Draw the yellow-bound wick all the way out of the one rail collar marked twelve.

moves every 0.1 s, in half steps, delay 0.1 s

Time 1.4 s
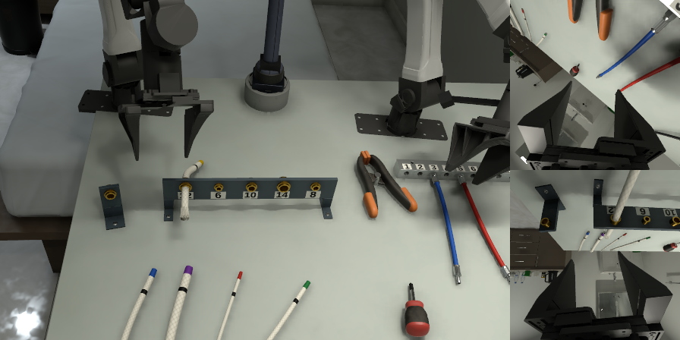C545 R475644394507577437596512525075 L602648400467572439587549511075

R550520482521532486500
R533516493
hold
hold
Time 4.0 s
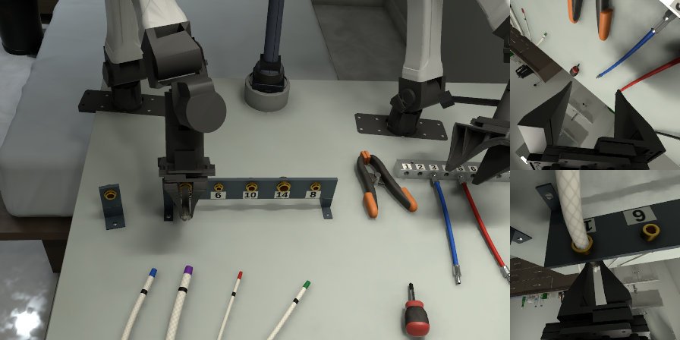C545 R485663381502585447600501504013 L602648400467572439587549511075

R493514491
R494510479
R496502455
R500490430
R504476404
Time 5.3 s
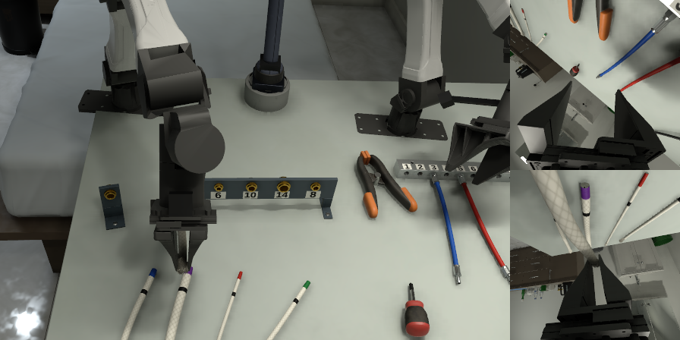C545 R487652348501580441600500502013 L602648400467572439587549511075

R502394496492498503500
R500404524
R498414540501500506500
R496424544
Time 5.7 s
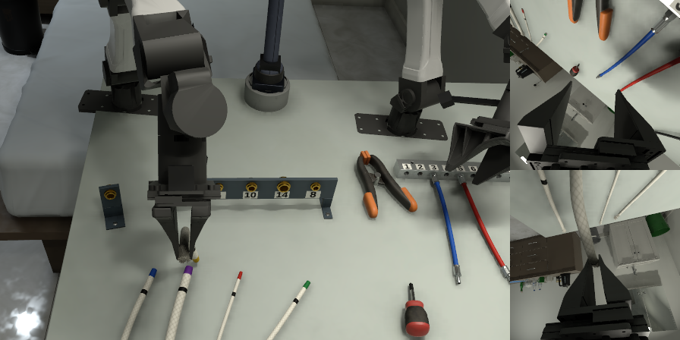C545 R489638344503577436600499503013 L602648400467572439587549511075

R498434540
R497444532
hold
hold
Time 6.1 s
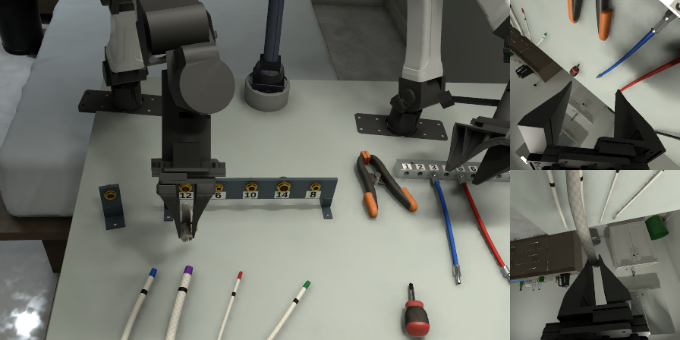C545 R489632349502578438600501504013 L602648400467572439587549511075

hold
hold
hold
hold
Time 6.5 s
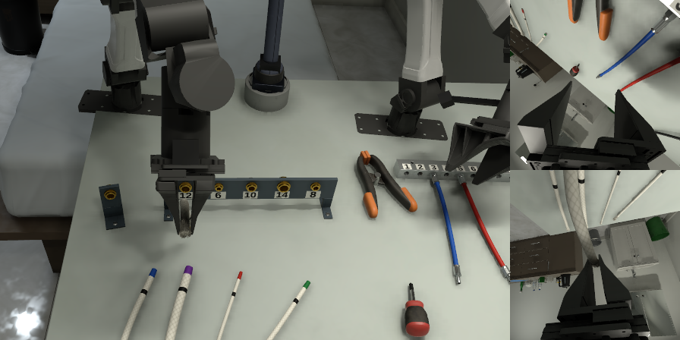C545 R489632349501579439600502504013 L602648400467572439587549511075

R500466504
R504466504492498499500
R512466505492492499500
R528468506494480497500
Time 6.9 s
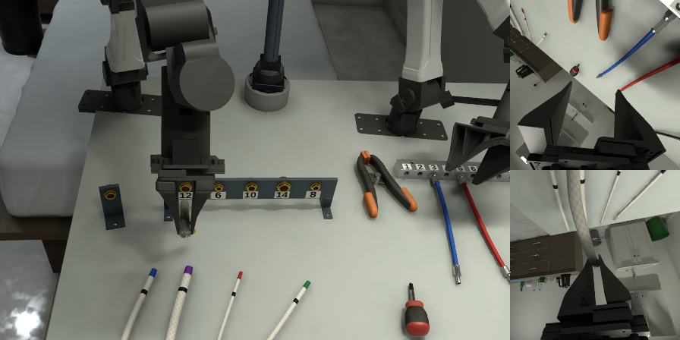C545 R489632349501579439600502504013 L602648400467572439587549511075

R551470511494464497500
R575472513494448497500
R595474516494434495500
R609478520496424496500
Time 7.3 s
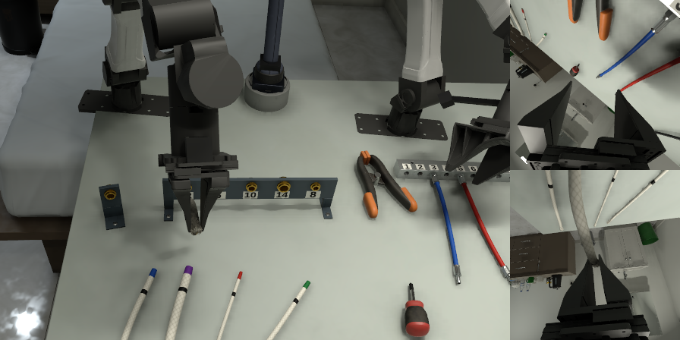C545 R492632351506580440599502513013 L602648400467572439587549511075

R614486522497418494500
R616500526498416496500
R615522534502414498500
R619542545506414501500
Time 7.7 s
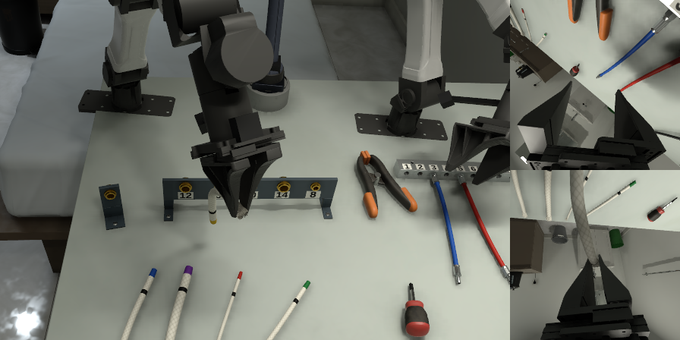C545 R508628355530578444588501548013 L602648400467572439587549511075

R621552557506414501500
R625558567506414501500
R626568571504416498500
R625586559502422498500
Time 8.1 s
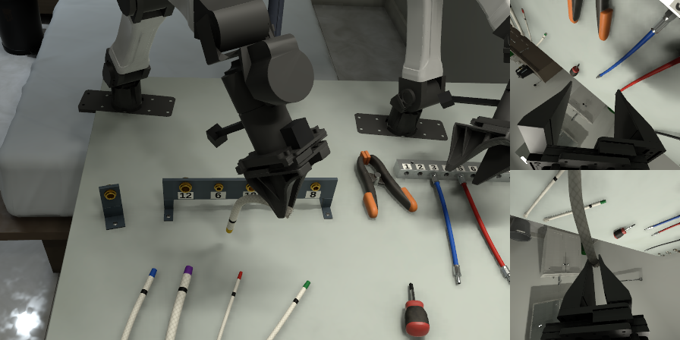C545 R523634362547579461564500577013 L602648400467572439587549511075

R619612537502434498500
R607638512502448498500
R593656488502464498500
R578656477500476498500
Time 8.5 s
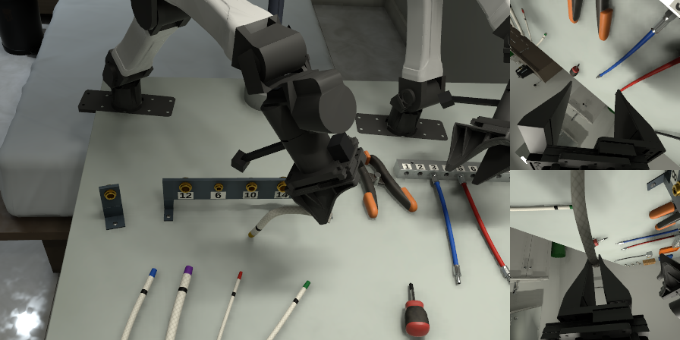C545 R539647368556580478539498592013 L602648400467572439587549511075

R567640474
R556618477
R550598482
R541582490
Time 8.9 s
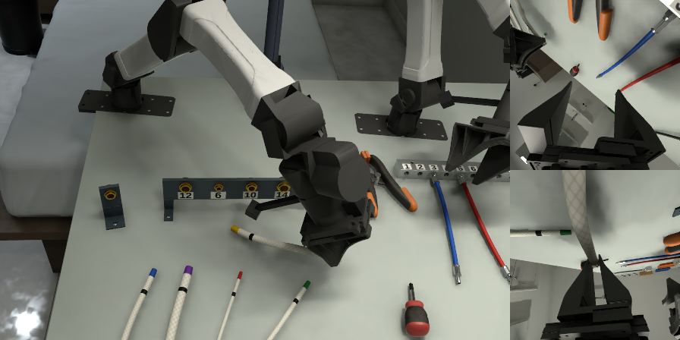C545 R546667365556581482533498594013 L602648400467572439587549511075

R531570495
R524556500
hold
hold
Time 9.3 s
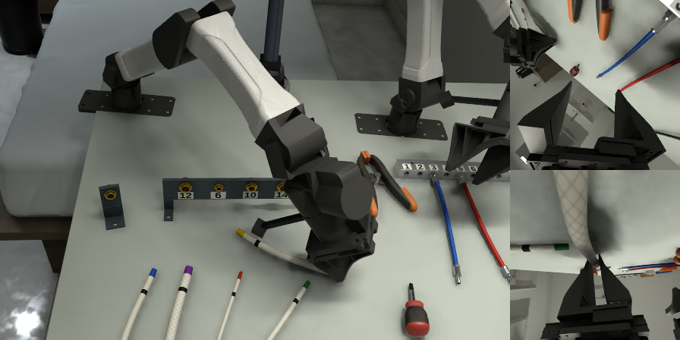C545 R549674364558579481533499595013 L602648400467572439587549511075

hold
R509528509
hold
hold
R507530513504496500522
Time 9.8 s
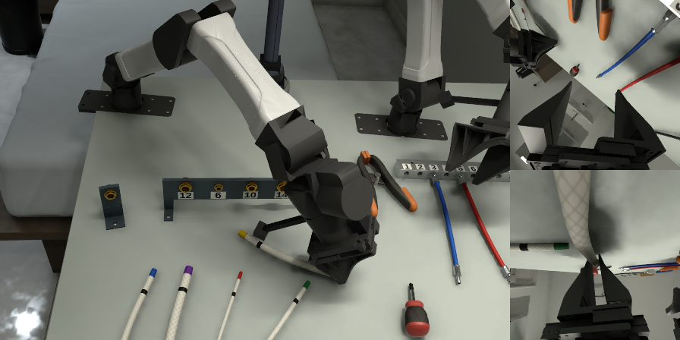C545 R550674363559579480532500595013 L602648400467572439587549511075

hold
hold
hold
R507524513
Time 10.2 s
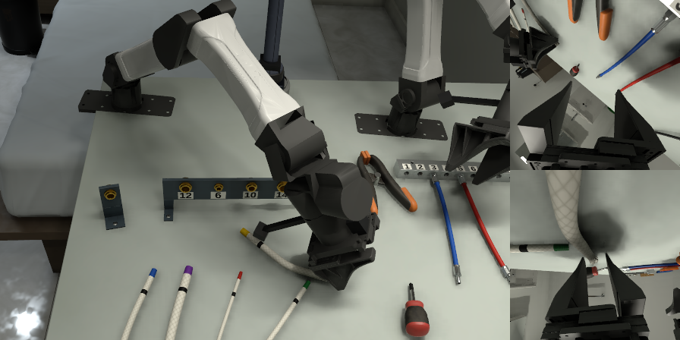C545 R550674363559578480532500595035 L602648400467572439587549511075

R507514513
R505498512
R499470514
R493440515506496501522
R482408519
R475384516502496498534
R468374517
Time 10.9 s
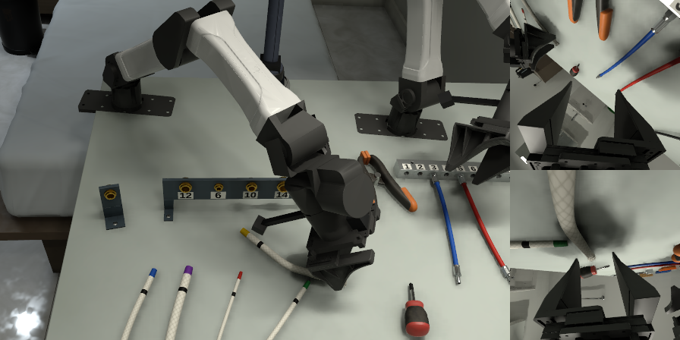C545 R549671364557580482532498595068 L602648400467572439587549511075

R464376519498496496504
R467392513496498496500
R471416507
hold
